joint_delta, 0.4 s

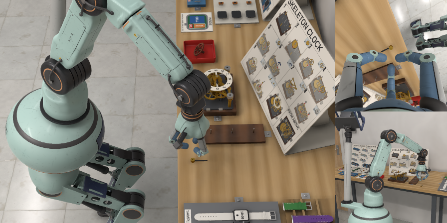R joints 38 10 105 9 56 -164, 345 -265 68, 0 1 -100, -52 85 1, 22, tips 0 -19 133, 16 9 133, -16 9 133. Torso joints 148. Base. Camera 302 -1231 1315, -2 66 -75, 100 -2 -4

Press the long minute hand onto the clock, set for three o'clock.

R494525524501449530501t500500500i500500500m500500500 B500500500
